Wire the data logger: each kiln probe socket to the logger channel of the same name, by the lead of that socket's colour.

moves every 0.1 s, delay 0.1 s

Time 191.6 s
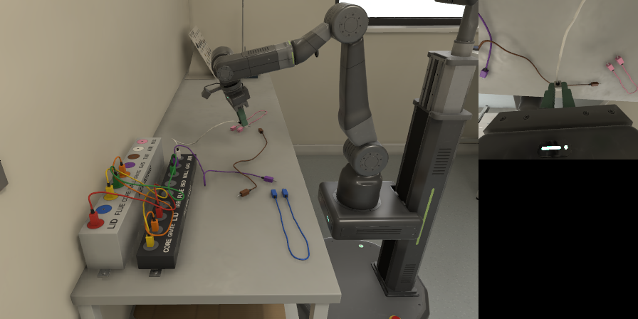C528 R501619532525595515471492595013e573534512

R462491472496504518500
R462490472496504518500
R461490472496504518500
R461490472496503518500
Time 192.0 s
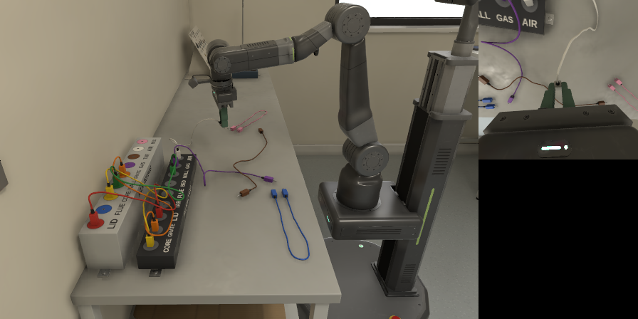C528 R484615520500600509479491597013e573534509

R461489472496503518500
R462489473496504518500
R462489473496504518500
R462489473496503518500
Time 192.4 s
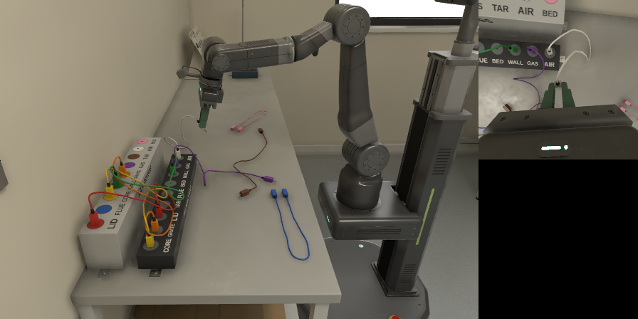C528 R467610508475597504487492599013e572535507

R461489473496503518500
R461488473496504518500
R461489474496504518500
R460493479497503518500
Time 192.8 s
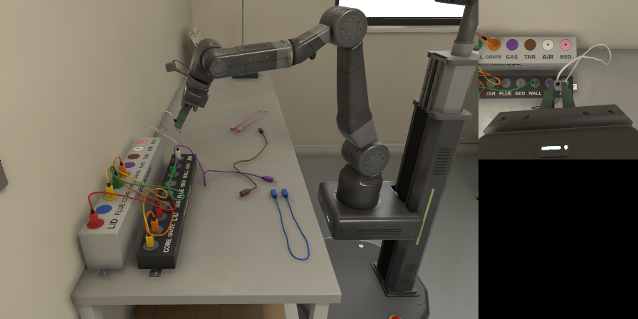C528 R450605496451587501494495600013e569536504

R459498485497503518500
R458505492497503516500
R459511498497503513500
R466515501499502508500
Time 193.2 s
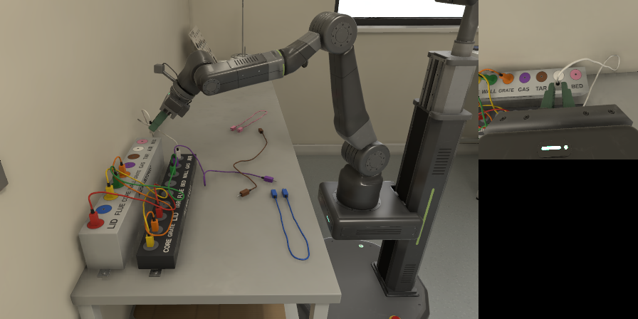C528 R432605490432574500499499600013e562539500

R476516501500500504500
R488514501
R495509502
R499504501
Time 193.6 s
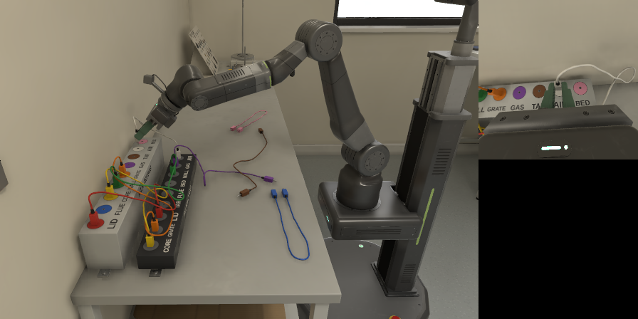C528 R422612490428570500500500600013e552544499

hold
hold
R501499501
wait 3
R501501501
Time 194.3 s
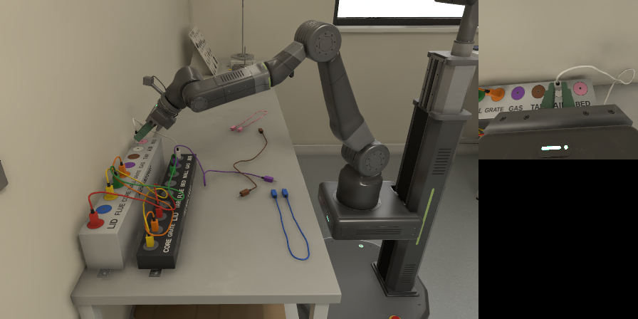C528 R422612491428570500500500600013e552545499

R501503501
R501505501
R501506501
R501505500
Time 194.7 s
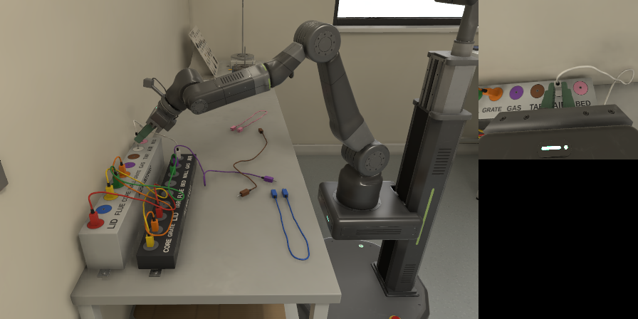C528 R422614491428570500500500600013e551545499

R501504500
R502503501500501499500
hold
hold
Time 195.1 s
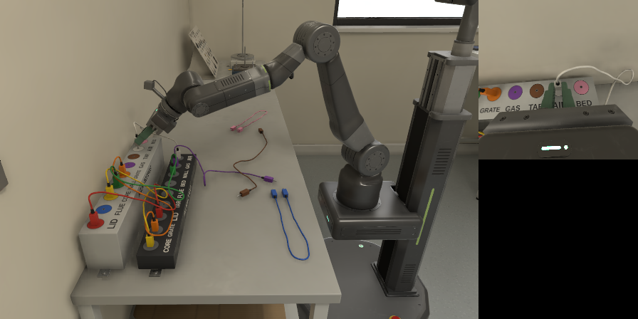C528 R422615491428569500501500600013e551545498

R501507501500500498500
R501512501500500497500
R500514501500500497500
R500515501500500497500
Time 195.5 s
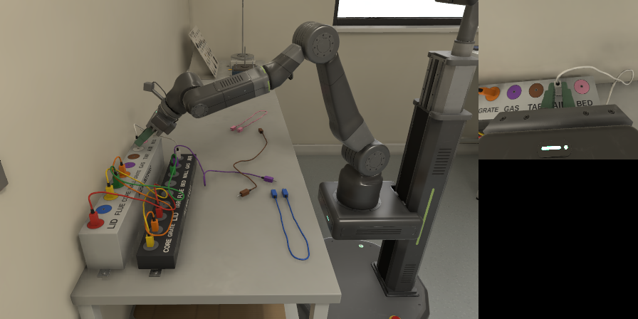C528 R422617491428570500500500600013e550545498

R500516501
R500516501501500496500
hold
R500511501
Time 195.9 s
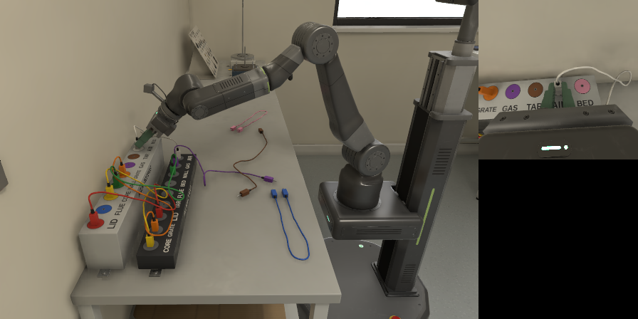C528 R422618491429570500500500600013e549546498

R501505501500500498500
R502498501500500500500
R502497501
hold
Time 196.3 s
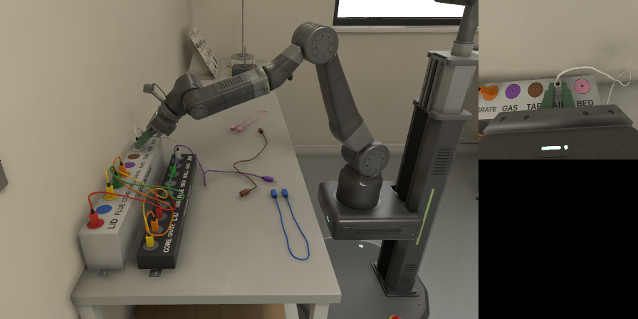C528 R422618491429570500500500600013e550546498

hold
R502497501500501500510
R502497501500501500509
hold
hold
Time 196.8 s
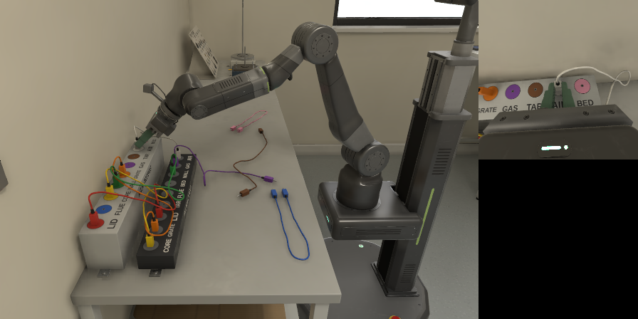C528 R422618491429571500501500600013e550546498

hold
hold
R503496500
R508491500
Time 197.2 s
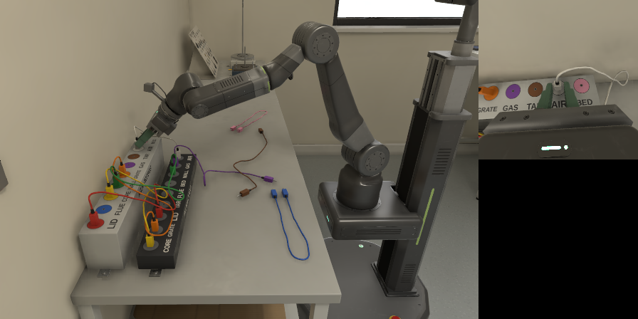C528 R422617491429570500501500600022e550545498

R515483501
R523476503498501500500
R528474508496504498500
R529479514493507495500
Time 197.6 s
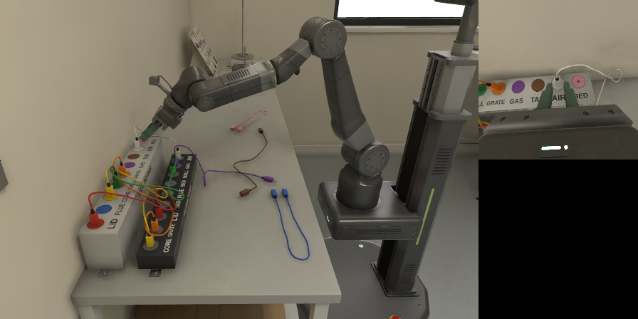C528 R428611491429570500501501600022e557542500

R527488520490510494500
R525494524488512493500
R523499527487512492500
R521503529487512492500
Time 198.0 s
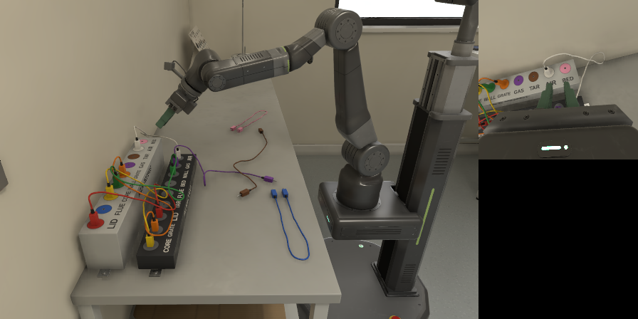C528 R439605499435576499515514598022e567537504

R520505530488513492500
R519506530488513492500
R519506530487513493500
R519506530487512493500
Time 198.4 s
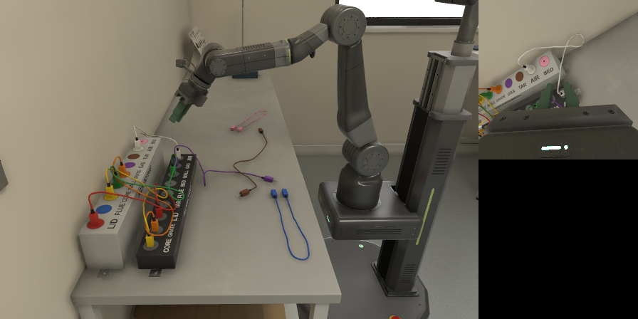C528 R448607512444582496536529589022e570535509

R519507530488512492500
R519507530488513492500
R519506529487513492500
R519506529487512492500
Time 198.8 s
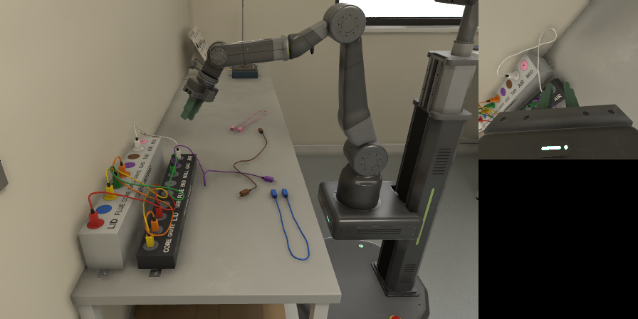C528 R456610525451587489555540573022e572535513

R519506529488512492500
R519506529488513492500
R519505529488513493500
R518505529488512493500
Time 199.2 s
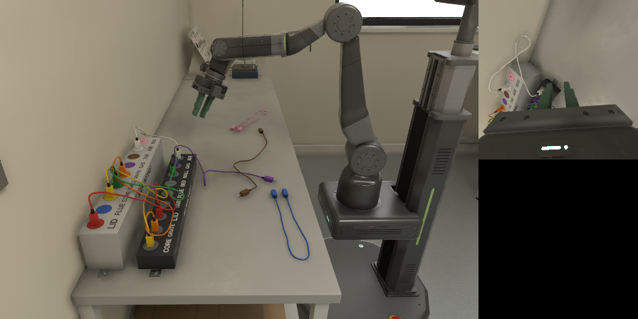C528 R464613537459589481572545553022e572535518

R518506529487512492500
R518506529487513492500
R519505529488513492500
R519505528488512492500
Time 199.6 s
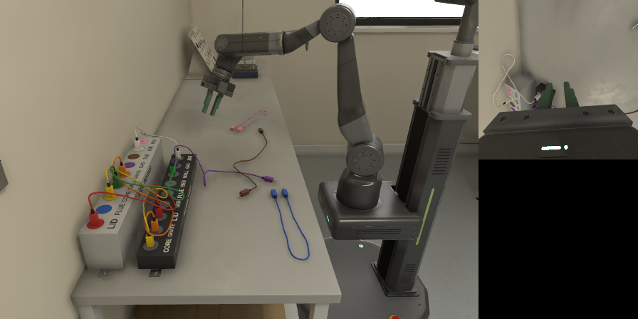C528 R471616550464589471585544529022e571536524

R518506528488512493500
R518505528487513493500
R518504528487513492500
R517505529488512492500
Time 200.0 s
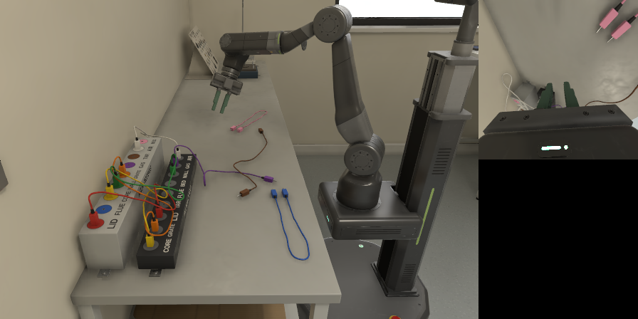C528 R479618562467586461593537504022e569537532

R517505529488512493500
R518505528487513493500
R518505528487513492500
R517505528488512492500
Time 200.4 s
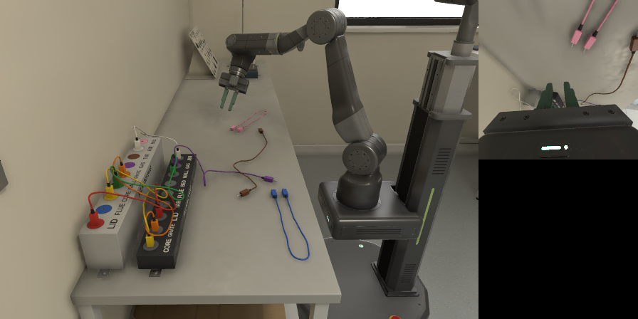C528 R486620575468581450595525480022e567541541

R517505528488512493500
R517506527488512493500
R516512527489511493500
R515520525491509495500
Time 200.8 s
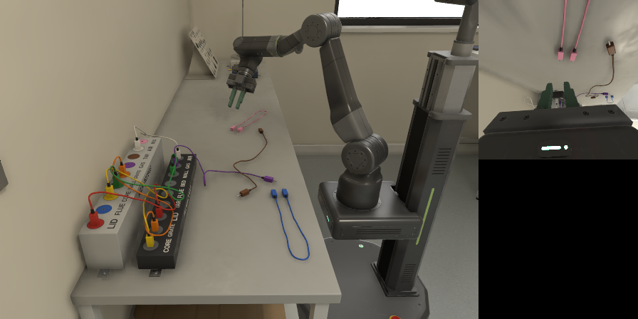C528 R494623588467574442591509460022e565545552

R513523520495506497500
R510519514498502498500
R506512508
R503505503500500500500
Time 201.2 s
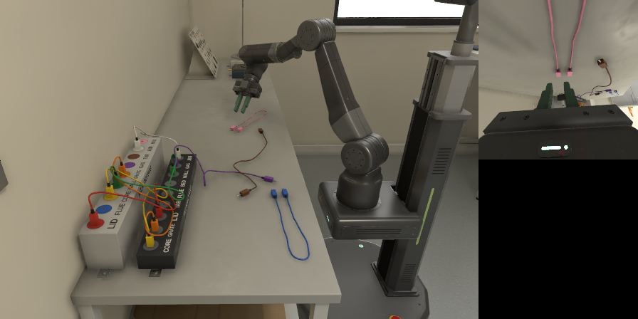C528 R499632597466571438587500451022e564550561

hold
hold
hold
hold
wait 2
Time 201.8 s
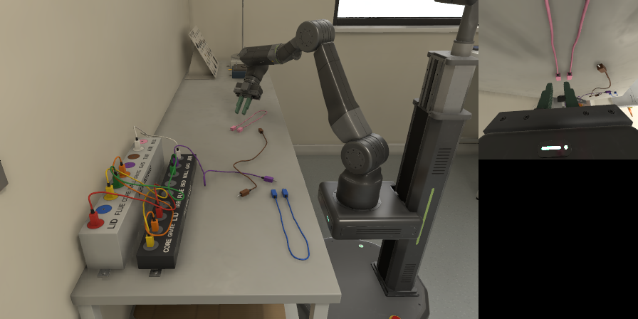C528 R500633598466571438587499451022e564550562

R500499498
hold
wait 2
R497503492
R492507483
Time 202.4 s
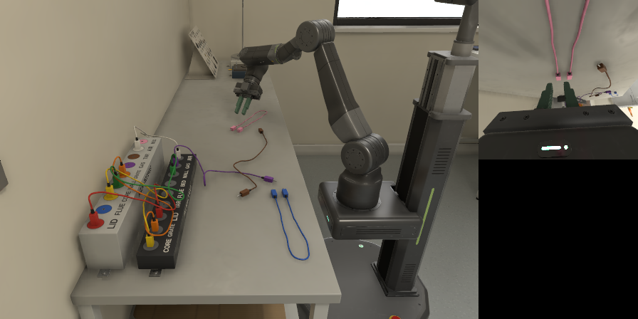C528 R499633597466571438587499451022e564550562

R487511474
R485514471500501501500
R489516477
R494515486
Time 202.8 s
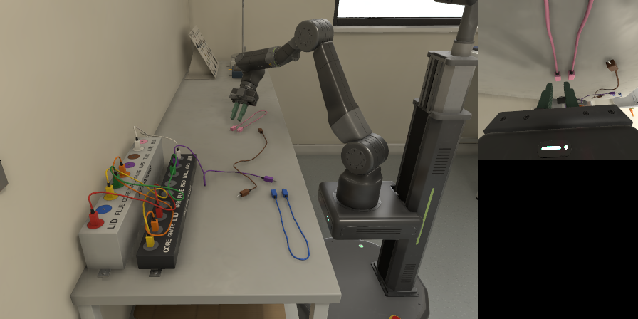C528 R494638588465570438587500451022e561549558

R498513494
R500509497
R501504499
hold
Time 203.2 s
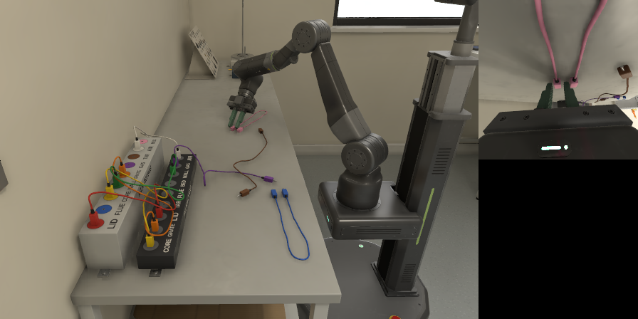C528 R492644584465570438587500451022e559550558

hold
R500499499500500500478
hold
hold
hold
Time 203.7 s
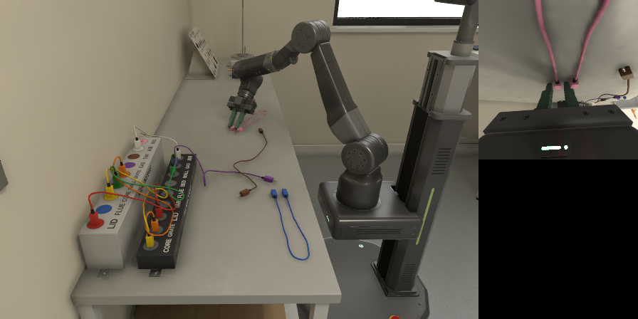C528 R492644584465570438587500451022e559550558

hold
hold
R501494500
R501485500
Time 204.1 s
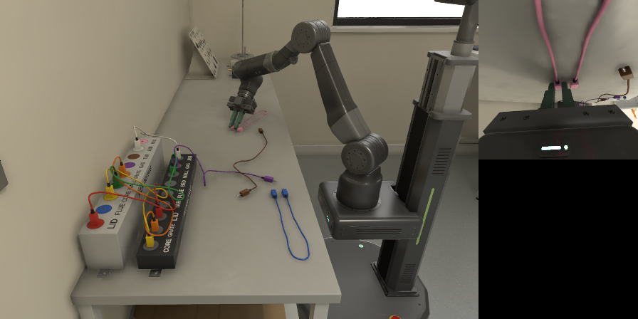C528 R492644584465570438587500451013e559550558

R501478499
R501476499
R501481499
R501490499
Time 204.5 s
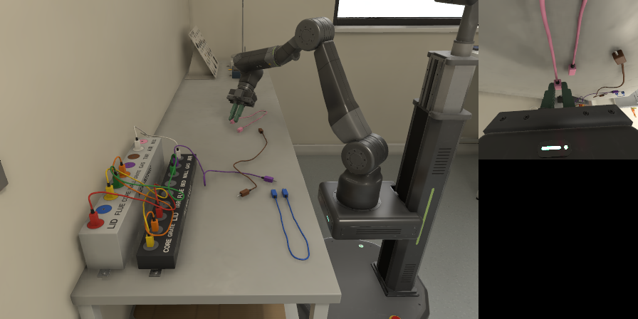C528 R492635585465570438587500451013e562548555

hold
hold
hold
R500497495502498501500
R499494489505496502500
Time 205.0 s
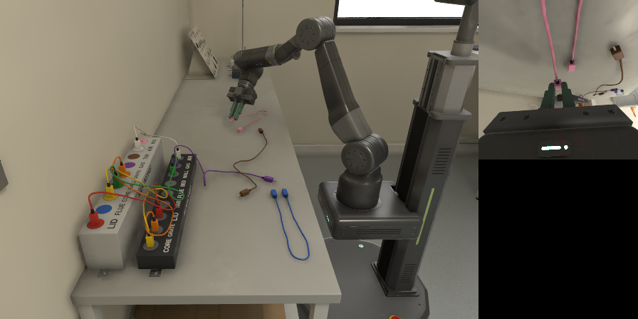C528 R492634584465570438587500451013e562547555

R497490480508493504500
R496487473510490506500
R495484469512488507500
R495483468512488507500
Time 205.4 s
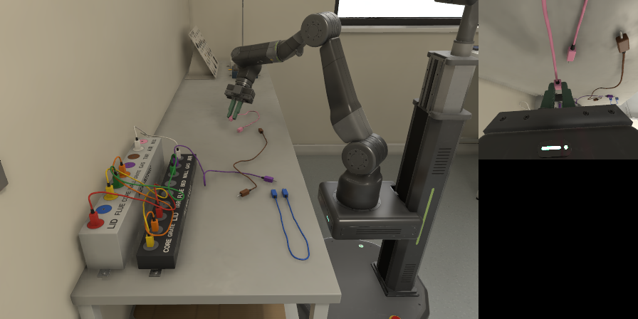C528 R490630575467575443592512463013e565543547

R495483468512488507500
R495484468512488508500
R494487467512488508500
R494489466513488507500
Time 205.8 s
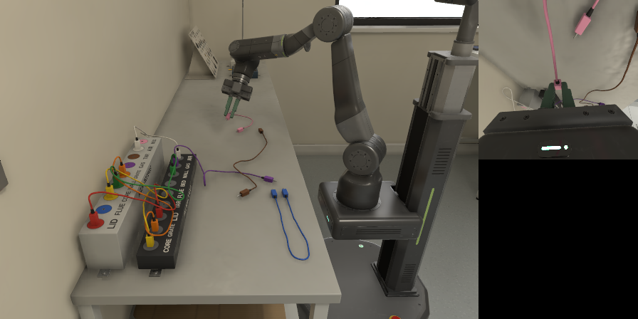C528 R488623562468581452595527483013e571538535

R493492465513487507500
R493494465512487508500
R492494465512488508500
R492493465512488508500
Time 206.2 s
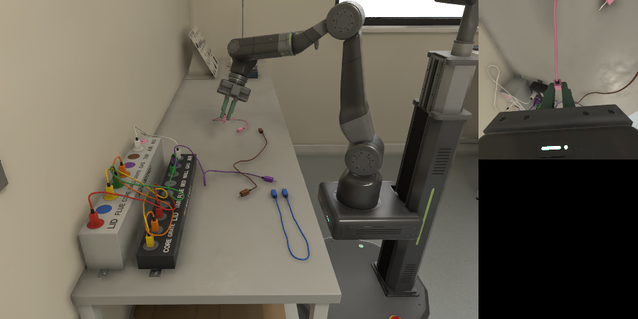C528 R485620547467586462592539507013e577534525

R493494464512488507500
R493495465513488507500
R492494465513488508500
R492494465512488508500
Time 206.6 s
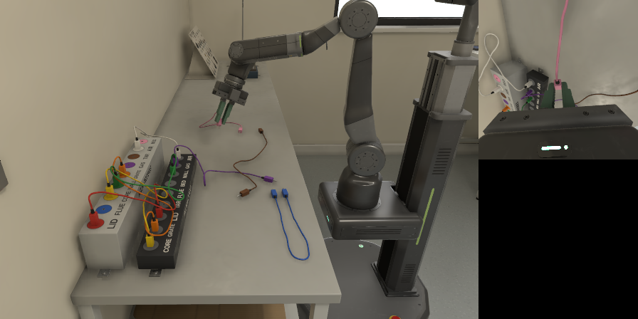C528 R481618532464589472584544532013e583532518

R492493465512488507500
R492494465512488507500
R492493465512488508500
R492494465512487508500
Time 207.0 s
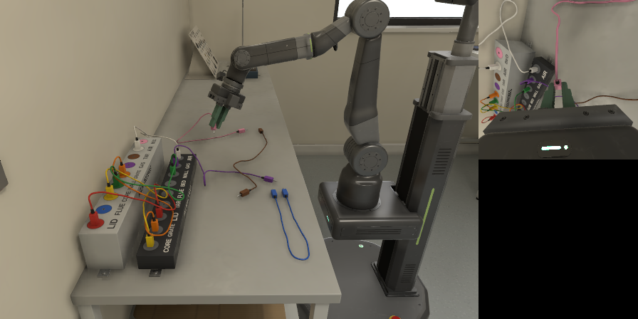C528 R477615517458589482571545554013e587531513

R492494465512487507500
R491494465512488507500
R491496465512488508500
R492499465512488508500
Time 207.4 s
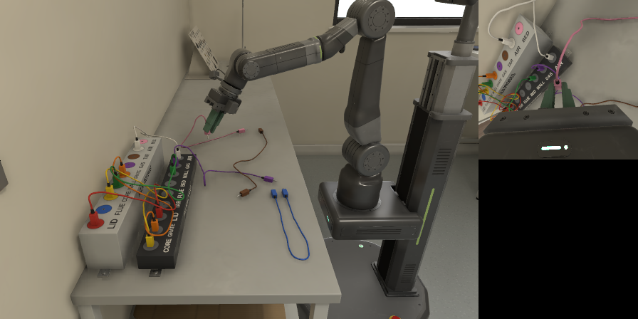C528 R473613501451587490554540574013e589531510

R492501465512488508500
R492503464512488508500
R493505464512487507500
R493505465512487507500
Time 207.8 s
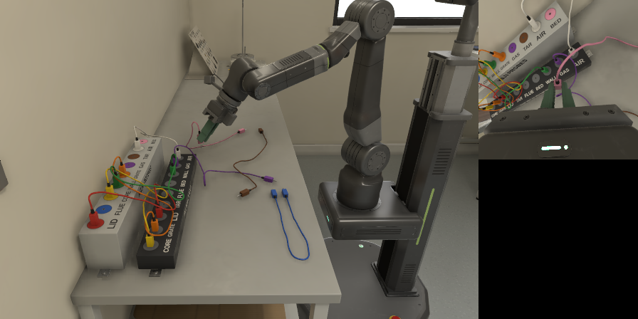C528 R469614486443582496535529589013e587531506

R492505465512488508500
R492505465512488508500
R489506469512487507500
R484507475512488507500
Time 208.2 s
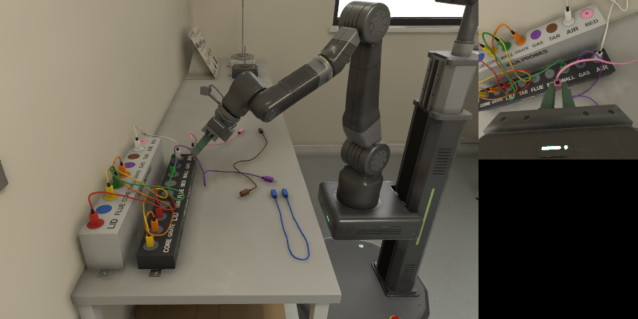C528 R466616470435576499515514598013e582533501

R476510484510490507500
R470514492507492505500
R471517498504495503500
R477517500
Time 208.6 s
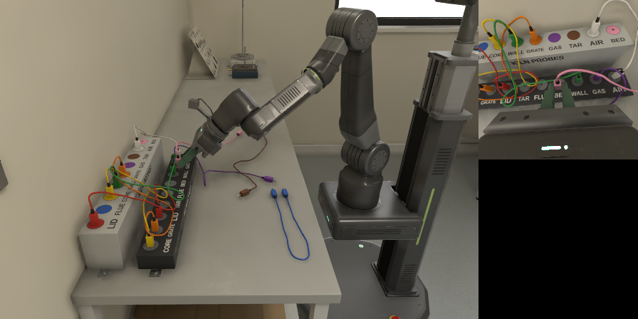C528 R455622464429571500501501600013e572536494

R487514502
R495509501
R499503501
hold
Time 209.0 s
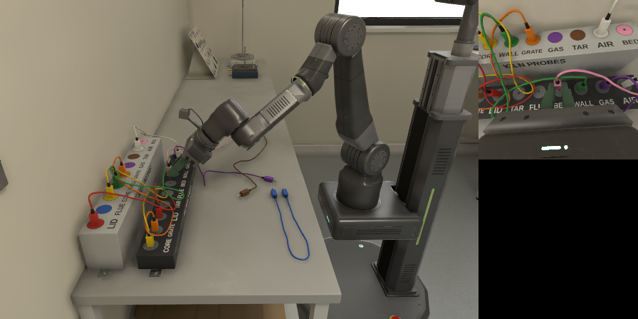C528 R449627464429570500500501600013e565540492

R501499501
hold
R501499501501500500500
hold
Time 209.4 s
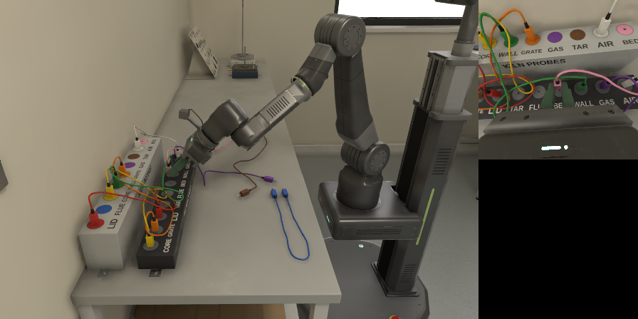C528 R449627464429570500500501600013e564540492

R501499500
hold
hold
R501499502
hold
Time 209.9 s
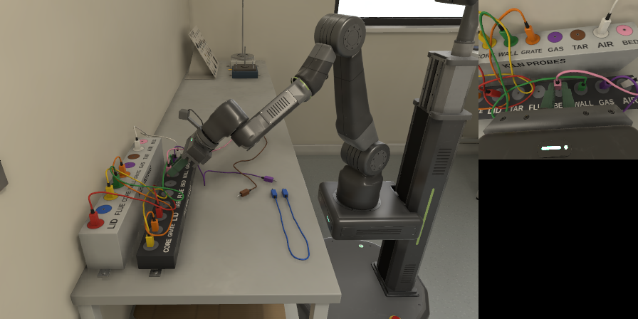C528 R449627464429570500500500600013e564540492

hold
hold
R501502501
R501505501
R501507501
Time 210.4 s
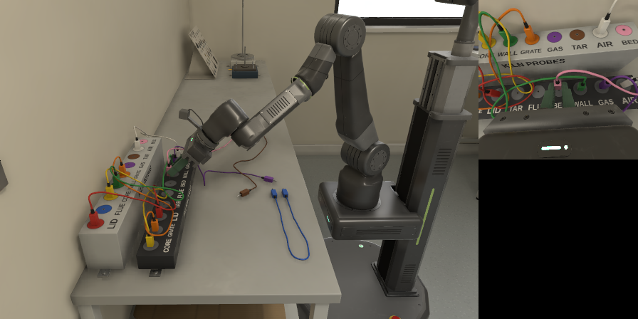C528 R449628465429570500500500600013e564540492

R501508501
R501508501
R500506500
R501504501
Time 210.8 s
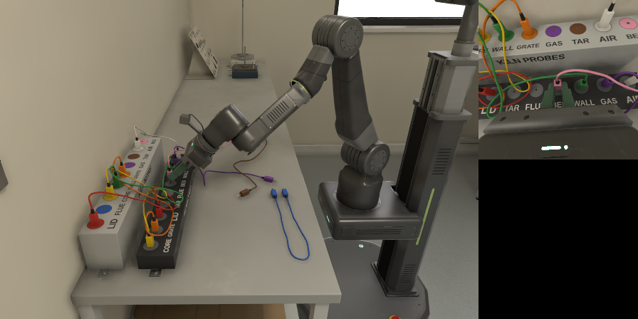C528 R449631465429570500500500600013e563541491

hold
hold
R500506501500500498500
R500511501
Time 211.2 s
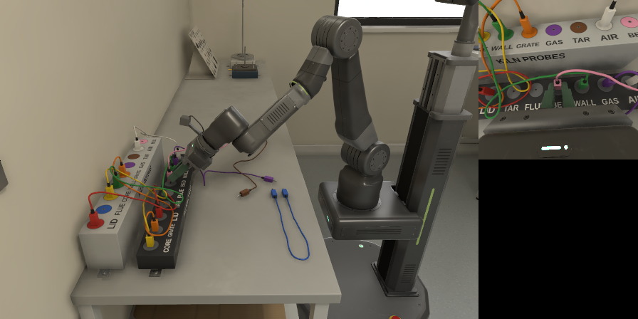C528 R449632465428570500500500600013e562541491

R499513501500500498500
R499515501500500497500
R499513501
R499512501
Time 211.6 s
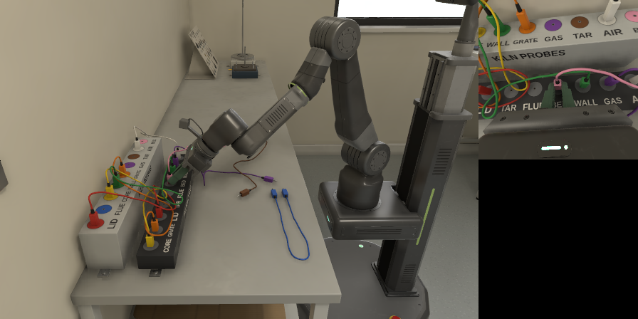C528 R449634465429571500500500600013e561541491

hold
R499511501
R500505501500500499500
R501498501500500500500
